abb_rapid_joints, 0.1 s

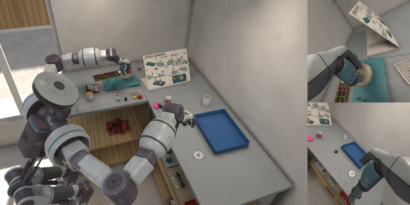R joints 36 109 20 108 99 -67 25, 661 -496 315, 0 0 -100, 100 0 0, 119, tips 21 -14 152, 30 130 154, 6 130 155. L joints 130 62 -88 93 67 -65 43, 878 419 108, 2 1 -100, -99 -13 -2, 18, tips 22 -38 153, 34 -77 154, 9 -75 154. Torso joints 265. Base. Camera -129 -1147 1387, 49 57 -66, 78 -63 4
T_ROB_R: MoveAbsJ [36.1,108.9,19.6,108.0,98.9,-67.1,25.4], vmax, fine, tool0;
T_ROB_R: g_MoveTo 119.0;
T_ROB_R: Set_thumb [21.3,-13.6,151.9];
T_ROB_R: Set_index [30.0,129.6,153.6];
T_ROB_R: Set_middle [5.7,130.3,154.5];
T_ROB_L: MoveAbsJ [130.3,61.9,-88.1,92.6,66.5,-65.4,42.8], vmax, fine, tool0;
T_ROB_L: g_MoveTo 18.0;
T_ROB_L: Set_thumb [21.5,-37.6,152.8];
T_ROB_L: Set_index [33.5,-77.3,154.4];
T_ROB_L: Set_middle [9.3,-74.7,154.1];
Set_torso [265.1];
Set_base [0.0,0.0,0.0];

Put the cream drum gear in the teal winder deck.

T_ROB_L: MoveAbsJ [128.4,62.1,-88.2,92.9,65.2,-63.8,43.7], vmax, fine, tool0;
T_ROB_L: g_MoveTo 3.4;
T_ROB_L: Set_thumb [22.5,-48.4,150.0];
T_ROB_L: Set_index [32.5,-70.7,152.6];
T_ROB_L: Set_middle [8.9,-69.3,152.0];
Set_base [0.0,-0.1,0.0];
